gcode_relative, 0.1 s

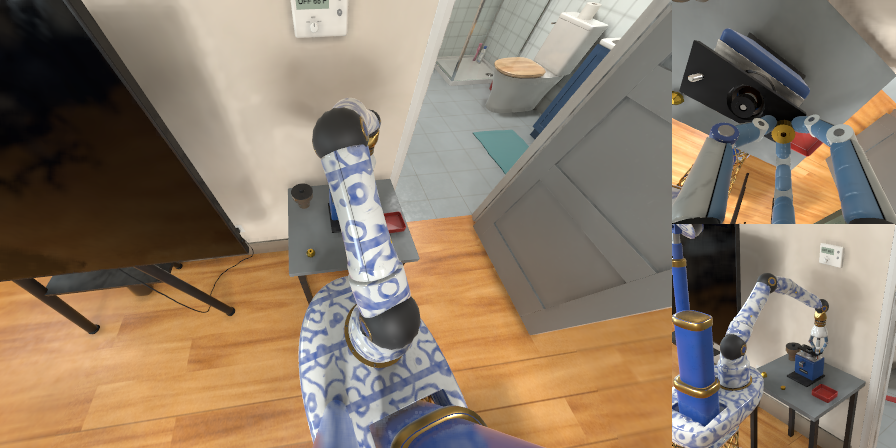R 554 -173 843, 0 0 -100, -13 -99 0, 21, tips 0 -18 146, 15 10 146, -16 8 146. Base. Camera 7 126 1477, 53 -19 -83, -34 -94 0

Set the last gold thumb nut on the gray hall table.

G91 G1 X0.0 Y0.0 Z0.0 A-0.1 B0.0 C12.0 S6.2
